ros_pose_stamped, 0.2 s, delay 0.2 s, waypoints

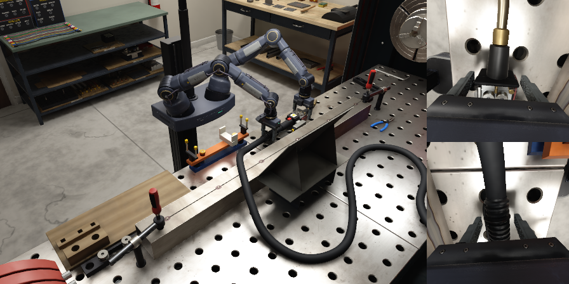R 490 122 885, 0 0 -100, -100 -7 0, 64. L 471 432 888, 0 0 -100, 100 6 0, 92. Base. Camera 1505 -1093 1988, -63 51 -59, 64 77 -2
right_pose: {position: {x: 0.4900, y: 0.1220, z: 0.8846}, orientation: {x: -0.730, y: 0.683, z: 0.000, w: 0.002}}
right_gripper: {position: 0.0639}
left_pose: {position: {x: 0.4714, y: 0.4316, z: 0.8876}, orientation: {x: 0.684, y: 0.729, z: -0.001, w: 0.001}}
left_gripper: {position: 0.0924}
base: {forward: 0.0000, left: 0.0000, turn_left: 0.000}

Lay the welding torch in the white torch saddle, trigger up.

right_pose: {position: {x: 0.4903, y: 0.1217, z: 0.8702}, orientation: {x: -0.730, y: 0.683, z: -0.001, w: 0.002}}
left_pose: {position: {x: 0.4708, y: 0.4316, z: 0.8737}, orientation: {x: 0.679, y: 0.734, z: 0.001, w: -0.002}}
base: {forward: -0.0001, left: 0.0004, turn_left: 0.000}
